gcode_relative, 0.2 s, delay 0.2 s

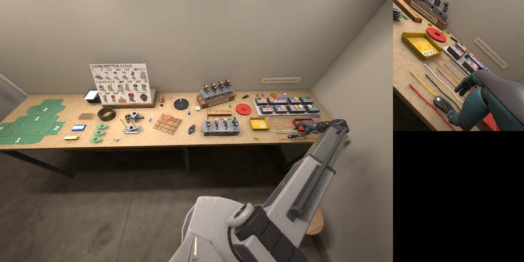R 765 -306 920, 0 2 -100, 87 48 1, 41, tips 15 20 122, 24 76 123, 7 76 123, -9 32 78, -19 32 70. Base. Camera 22 194 1678, 54 20 -82, 34 -94 0

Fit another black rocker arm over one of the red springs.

G91 G1 X0.6 Y-0.2 Z-2.4 A0.0 B0.0 C0.0 S41.3
